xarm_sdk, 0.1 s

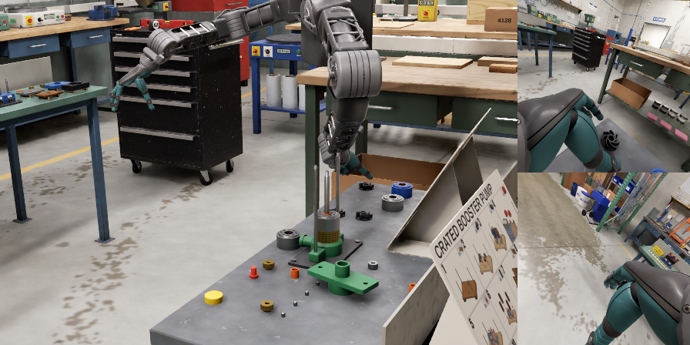R 612 -174 208, 0 0 -100, 100 0 0, 96, tips 15 -12 123, 21 106 124, 4 106 125, -13 107 122. L -66 134 63, -68 -30 -67, -41 91 0, 47, tips 15 -4 124, 15 -89 125, 7 -43 74, -10 -40 66. Base. Camera 277 2028 663, -3 -95 -30, -100 4 -2
right.set_servo_cartesian([611.9, -173.7, 207.6, -179.9, 0.0, 90.0])
right.set_gripper_position(850)
right.move_thumb(14.9, -12.0, 123.1)
right.move_index(21.1, 105.6, 124.2)
right.move_middle(3.9, 106.3, 125.3)
right.move_ring(-12.5, 106.7, 121.6)
left.set_servo_cartesian([-66.3, 133.8, 63.2, -179.8, -48.2, -156.1])
left.set_gripper_position(414)
left.move_thumb(15.0, -4.2, 124.5)
left.move_index(14.6, -88.7, 125.5)
left.move_middle(6.6, -43.4, 73.9)
left.move_ring(-10.1, -40.1, 65.6)
base.move(0.0, 0.0, 0.0)

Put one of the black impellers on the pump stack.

right.set_servo_cartesian([612.0, -173.7, 207.6, -180.0, 0.0, 90.0])
left.set_servo_cartesian([-82.1, 106.4, 46.6, -180.1, -48.7, -153.0])
left.move_thumb(14.9, -4.3, 124.5)
left.move_index(14.6, -89.6, 125.4)
left.move_middle(6.6, -43.3, 73.9)
left.move_ring(-10.1, -40.2, 65.5)
base.move(-0.1, -0.2, 0.0)
